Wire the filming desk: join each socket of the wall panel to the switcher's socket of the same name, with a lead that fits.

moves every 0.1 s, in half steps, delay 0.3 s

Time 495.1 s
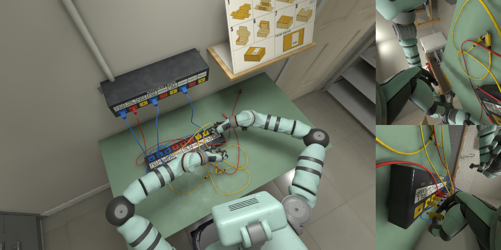C563 R525730366444564552430496429003t515526590i516545592m505538551e627686326 L529710327536550579409500542015t514480591i514441592m505463563e439668258

R500508497
R500504497
Rt500507497i502490493m500500501
R500500497t501509496i503489492
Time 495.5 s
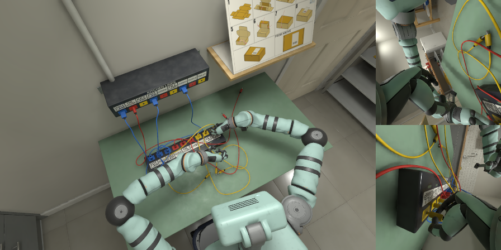C563 R525734366446567551430498429003t515526590i516545592m505538551e626686326 L529710327536550579409500542015t514480591i514441592m505463563e439668258

Rt501511495i503487490
Rt501512494i503485489
Rt502514493i504484488
Rt502516492i504483486
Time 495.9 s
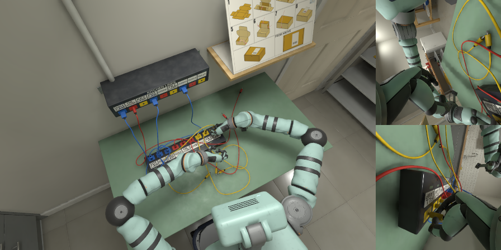C563 R526735366447567551429498429003t515526590i516545592m505538552e626686326 L529710327536550579409500542015t514480591i514441592m505463563e439668258

hold
hold
R500504500t503519489i505480483e492498504
R500508500t504522487i506479480e491502505
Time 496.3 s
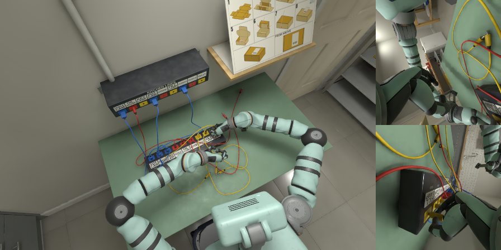C563 R526735366447567551429498429003t514526590i516545592m505538552e626686326 L529710327536550579409500542015t514480591i514441592m505463563e439668258

R500510500t504522486i506478479
R500514500
R500514500
R500514500
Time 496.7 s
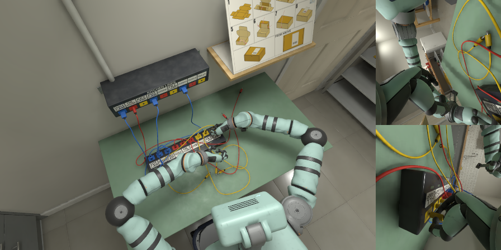C563 R525736366446567551430498429003t514526590i516545592m505538552e625686327 L529710327536550579409500542015t514480591i514441592m505463563e439668258

R500516500
R500514500t504522485i506478481
R501506498
R501500498
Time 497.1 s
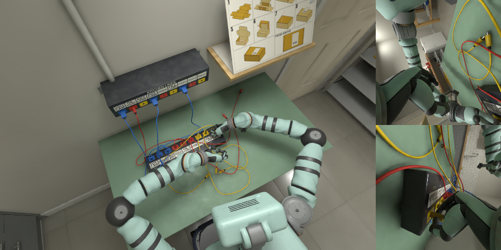C563 R525737366446567552429498429002t514527590i516546592m505538552e625686327 L529710327536550579409500542015t514480591i514441592m505463563e439668259

hold
R501500498
hold
hold
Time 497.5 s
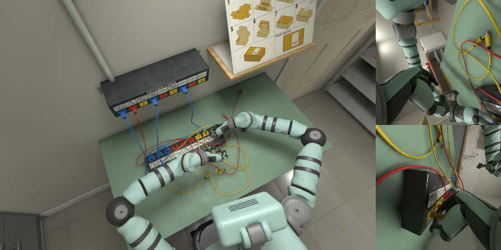C563 R525737366447567551430498429002t514527590i516546592m505538552e625686327 L529710327536550579409500542015t514480591i514441592m505463563e439668259

R500498497t503518490i504482486 L492496494507504504500
Rt501506497i502493496 L483494489514510509500
Rt500499500i500501500 L470490483526518516500
R501498496t500498500 L458488475537524521500e467510467
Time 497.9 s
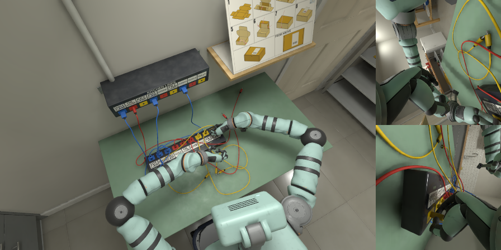C563 R526736366446567551430498429002t514527590i516546592m505538552e625686327 L529710327537548580410498543015t514480591i514441592m505463563e438668258

R505498491t500498500i499501500 L449488470545530527500e462514461
R511496483t500497500i499502500 L446488471548532530500e459522458
R525490474t500494500i499507499m500500501 L446488471549534528500e464524459
R536482463t500494500i499510499m500499505 L449490470551534530500e465526458
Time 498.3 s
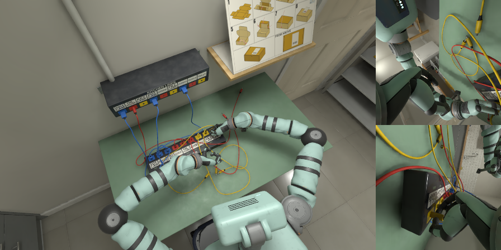C563 R526736366447567551430498429005t514525590i516548593m505538552e626686326 L520707322545533583421471554015t514480591i514441592m505463563e431670250

R544470454500498500500t500498500i499508499 L452494473549534528500e470526461
R548456449502496501500m500500505 L455496476548534527500
R550434450502492501500i500501500m500500505 L457494477548532527500
R549414455502488504500t501501500m500500505 L460498477548532527500
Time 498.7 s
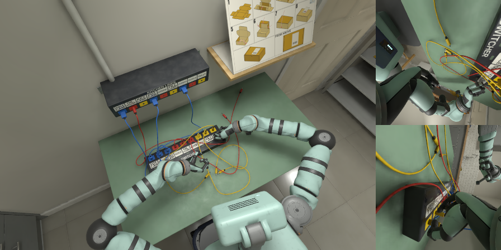C563 R534733358446567551430498429014t514520590i515556592m505537556e635683321 L509705316561514578446435553015t514480591i514441592m505463563e423674240

R546396460503484505500 L463500479548534527500
R542386465503480505500 L466500482548534527500
R541384467503478505500 L469502481549532526500
R544384469504476508500 L471504481551532527500
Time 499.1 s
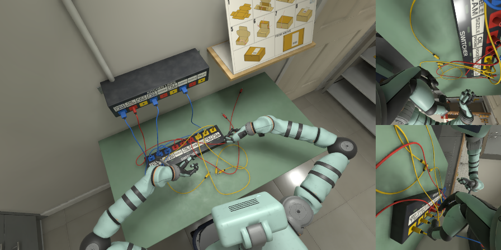C563 R544715348440564549436498424013t514521590i514557592m505537562e646678309 L501705311578502563475410534015t514480591i514441592m505463563e419678231

R546390470507472511500 L474504484551534527500
R549404470508468512500 L479506485551534530500
R545436475507466511500 L482508487551534530500
R538468480507466511500 L486510488551534530500e496506489
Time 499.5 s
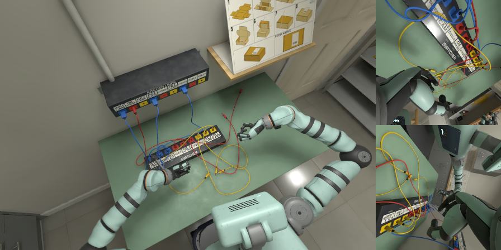C563 R554691341429559539451498413013t514521590i515557592m505537562e652675302 L495706306591499541499400500015t514480591i514441592m505463563e416681225

R526492485505474509500 L491514492552534531500e496502489
R515504489503486505500 L496514492552532531500
R508504494 L501516493552532531500
R503498497502498501500 L505518494551532532500
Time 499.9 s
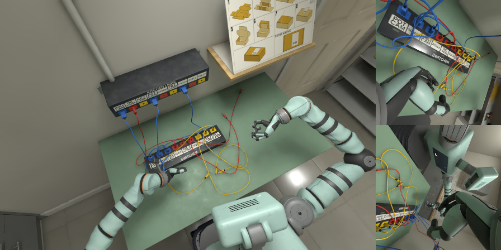C563 R562683337417551524472500404013t514521590i515557592m505537562e653675300 L492709303598511518517410459015t514480591i514441592m505463563e415682221

R500498497500498500500 L511522496551530532500
R498498499 L517524499551528532500
L522526502550526534500
R500496497 L527528502548524533500
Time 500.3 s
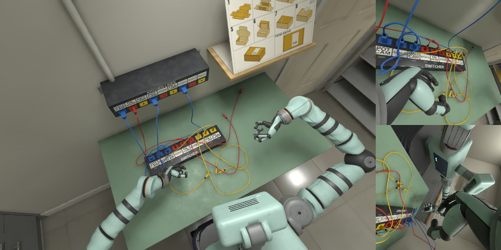C563 R563684336416550522475500403013t514521590i515557592m505537562e654676299 L493715302595532502522440423015t514480591i514441592m505463563e415684221

L529528503544522532500
L530528504539520528500e507504532
L530534504532516521500e504512532
L527538502524510518500e504528532
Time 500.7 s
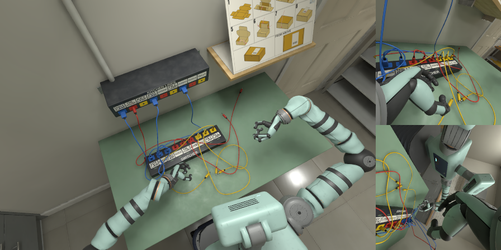C563 R563684336416550522475500403013t514521590i515557592m505537562e653676300 L498722303584555501516477404015t514480591i514441592m505463563e415686225

L522544502517506514500
L517542501512504507500
L511536499
L507522498
